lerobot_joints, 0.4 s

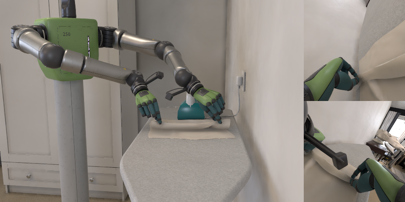R joints 79 5 -105 76 26 -78 127, 665 50 918, 38 16 -91, 82 -52 25, 0, tips 16 40 123, 16 54 124, 7 44 65, -10 42 58, -21 41 52. L joints 78 23 -99 53 31 -35 40, 816 213 921, 38 36 -85, -89 38 -24, 0, tips 16 -40 124, 17 -55 125, 7 -45 65, -10 -43 58, -21 -41 53. Camera 1581 -724 1219, -76 62 -18, 63 78 -1
{"right_j1.pos": 78.7, "right_j2.pos": 4.7, "right_j3.pos": -104.5, "right_j4.pos": 76.0, "right_j5.pos": 25.9, "right_j6.pos": -77.7, "right_j7.pos": 126.6, "right_grip.pos": 0, "right_thumb_x.pos": 15.6, "right_thumb_y.pos": 39.6, "right_thumb_z.pos": 123.3, "right_index_x.pos": 16.4, "right_index_y.pos": 54.4, "right_index_z.pos": 124.5, "right_middle_x.pos": 6.7, "right_middle_y.pos": 44.4, "right_middle_z.pos": 65.4, "right_ring_x.pos": -10.0, "right_ring_y.pos": 42.5, "right_ring_z.pos": 58.0, "right_little_x.pos": -21.4, "right_little_y.pos": 41.1, "right_little_z.pos": 52.2, "left_j1.pos": 78.1, "left_j2.pos": 22.8, "left_j3.pos": -99.1, "left_j4.pos": 53.2, "left_j5.pos": 31.0, "left_j6.pos": -35.1, "left_j7.pos": 39.9, "left_grip.pos": 0, "left_thumb_x.pos": 15.9, "left_thumb_y.pos": -40.4, "left_thumb_z.pos": 123.9, "left_index_x.pos": 16.6, "left_index_y.pos": -55.5, "left_index_z.pos": 125.0, "left_middle_x.pos": 6.5, "left_middle_y.pos": -45.0, "left_middle_z.pos": 64.9, "left_ring_x.pos": -9.8, "left_ring_y.pos": -42.7, "left_ring_z.pos": 58.0, "left_little_x.pos": -21.3, "left_little_y.pos": -41.4, "left_little_z.pos": 52.8}

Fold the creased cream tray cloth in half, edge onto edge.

{"right_j1.pos": 78.1, "right_j2.pos": 5.4, "right_j3.pos": -104.5, "right_j4.pos": 74.0, "right_j5.pos": 25.4, "right_j6.pos": -75.4, "right_j7.pos": 125.8, "right_grip.pos": 0, "right_thumb_x.pos": 15.6, "right_thumb_y.pos": 41.8, "right_thumb_z.pos": 122.7, "right_index_x.pos": 16.5, "right_index_y.pos": 52.3, "right_index_z.pos": 123.1, "right_middle_x.pos": 6.9, "right_middle_y.pos": 44.4, "right_middle_z.pos": 64.6, "right_ring_x.pos": -10.1, "right_ring_y.pos": 42.7, "right_ring_z.pos": 58.0, "right_little_x.pos": -21.0, "right_little_y.pos": 41.1, "right_little_z.pos": 52.2, "left_j1.pos": 77.3, "left_j2.pos": 20.2, "left_j3.pos": -99.0, "left_j4.pos": 48.7, "left_j5.pos": 31.9, "left_j6.pos": -33.4, "left_j7.pos": 38.7, "left_grip.pos": 0, "left_thumb_x.pos": 15.7, "left_thumb_y.pos": -45.0, "left_thumb_z.pos": 121.8, "left_index_x.pos": 17.3, "left_index_y.pos": -50.1, "left_index_z.pos": 123.1, "left_middle_x.pos": 6.5, "left_middle_y.pos": -45.0, "left_middle_z.pos": 64.9, "left_ring_x.pos": -9.9, "left_ring_y.pos": -42.8, "left_ring_z.pos": 58.0, "left_little_x.pos": -21.0, "left_little_y.pos": -41.4, "left_little_z.pos": 52.9}
